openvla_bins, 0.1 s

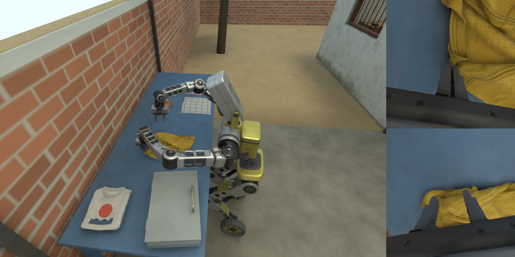R -240 -59 1438, -7 75 65, 100 2 10, 44. L -328 147 1351, -17 61 77, 97 22 4, 2. Base. Camera 1013, -1 -76 -65

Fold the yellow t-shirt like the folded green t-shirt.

128 128 128 128 129 129 103 125 128 128 128 126 130 7 128 128 128
